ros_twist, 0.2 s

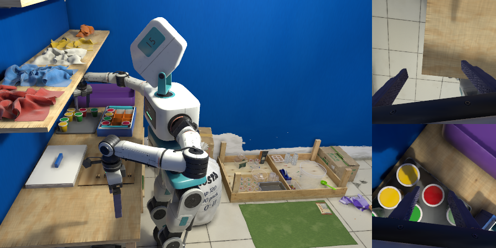R 438 -770 78, 7 -26 -96, -96 -27 0, 67. L 380 350 162, 0 0 -100, 0 -100 0, 128. Base. Camera 462 1201 956, -35 -81 -47, -93 37 5

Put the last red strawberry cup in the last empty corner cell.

right_twist: {linear: {x: -0.001, y: -0.001, z: -0.058}, angular: {x: 0.00, y: 0.00, z: 0.00}}
right_gripper: {position: 0.066}
left_twist: {linear: {x: 0.000, y: 0.000, z: 0.000}, angular: {x: 0.00, y: 0.00, z: 0.00}}
left_gripper: {position: 0.128}
cmd_vel: {linear: {x: 0.000, y: 0.000}, angular: {z: 0.00}}
